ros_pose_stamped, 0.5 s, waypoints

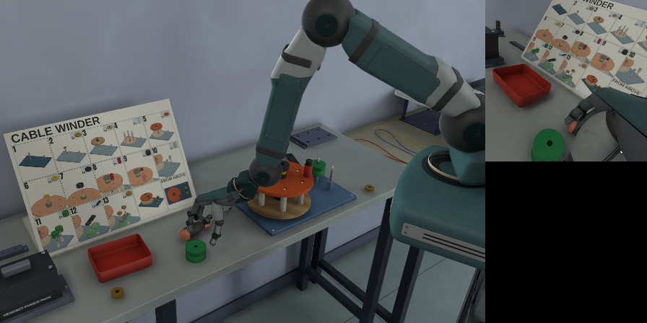R 564 190 67, 7 38 -92, 98 -18 0, 42, tips 15 8 125, 15 86 126, 6 44 74. Base. Camera 41 937 787, 42 -76 -49, -86 -50 3
pose: {position: {x: 0.5638, y: 0.1902, z: 0.0665}, orientation: {x: -0.752, y: -0.629, z: -0.151, w: 0.129}}
gripper: {position: 0.0417}
thumb: {thumb_x: 0.0148, thumb_y: 0.0079, thumb_z: 0.1246}
index: {index_x: 0.0147, index_y: 0.0856, index_z: 0.1255}
middle: {middle_x: 0.0064, middle_y: 0.0437, middle_z: 0.0743}
base: {forward: 0.0000, left: 0.0000, turn_left: 0.000}

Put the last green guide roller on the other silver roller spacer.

pose: {position: {x: 0.5715, y: 0.2016, z: 0.0457}, orientation: {x: -0.746, y: -0.635, z: -0.150, w: 0.130}}
gripper: {position: 0.0419}
thumb: {thumb_x: 0.0149, thumb_y: 0.0076, thumb_z: 0.1246}
index: {index_x: 0.0147, index_y: 0.0858, index_z: 0.1255}
middle: {middle_x: 0.0064, middle_y: 0.0437, middle_z: 0.0744}
base: {forward: 0.0001, left: 0.0000, turn_left: -0.001}
